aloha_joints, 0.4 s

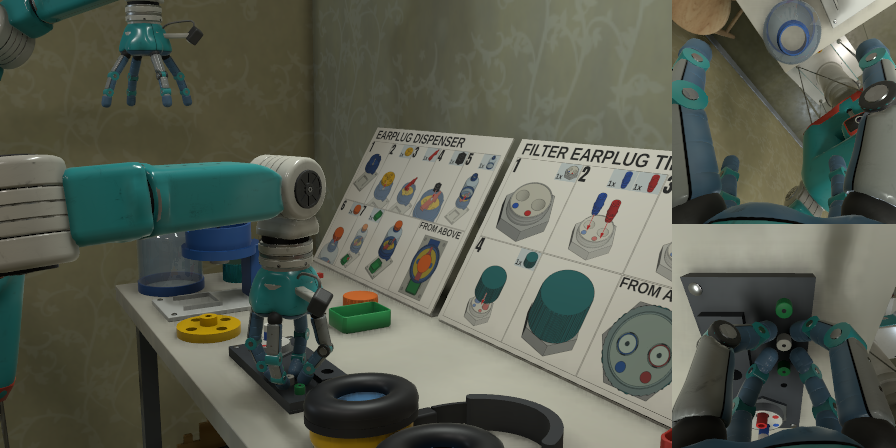R joints 115 123 -106 115 -77 88 68, 326 -545 25, 0 0 -100, -55 83 0, 20, tips 0 -17 123, 16 0 123, 0 16 123, -17 0 123. L joints 158 25 -115 50 -23 105 -40, 419 2 327, 0 0 -100, 0 -100 0, 126, tips 0 73 123, 73 0 123, 0 -73 123, -73 0 123. Torso joints 236. Base. Camera -120 -1205 341, 61 77 -18, 79 -62 -1
[2.757, 0.440, -1.999, 0.879, -0.404, 1.834, -0.694, 1.00, 0.000, 0.073, 0.123, 0.073, 0.000, 0.123, 0.000, -0.073, 0.123, -0.073, 0.000, 0.123, 2.002, 2.142, -1.846, 1.999, -1.352, 1.531, 1.194, 0.16, 0.000, -0.017, 0.123, 0.016, 0.000, 0.123, 0.000, 0.016, 0.123, -0.017, 0.000, 0.123, 0.236, 0.000, 0.000, 0.000]

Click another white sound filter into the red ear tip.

[2.757, 0.439, -1.999, 0.878, -0.404, 1.834, -0.694, 1.00, 0.000, 0.073, 0.123, 0.073, 0.000, 0.123, 0.000, -0.073, 0.123, -0.073, 0.000, 0.123, 2.001, 2.138, -1.847, 1.999, -1.351, 1.527, 1.198, 0.07, 0.000, -0.010, 0.123, 0.010, 0.000, 0.123, 0.000, 0.011, 0.123, -0.010, 0.000, 0.123, 0.236, 0.000, 0.000, 0.000]
